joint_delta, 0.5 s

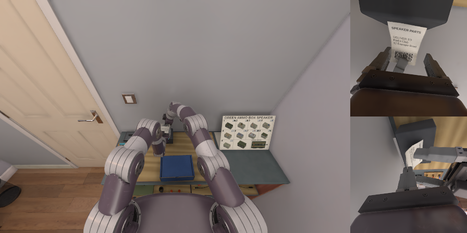R joints -20 79 -19 57 21 48 -84, 634 78 183, 17 34 -92, -98 0 -18, 0. L joints -15 53 34 89 14 -74 -5, 608 93 157, 98 -3 -22, 5 100 7, 88. Torso joints 804. Base. Camera 26 1 864, 72 0 -70, 0 -100 0

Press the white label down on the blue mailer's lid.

R516375510670552459497499 L525346514673447611415500 B500500500
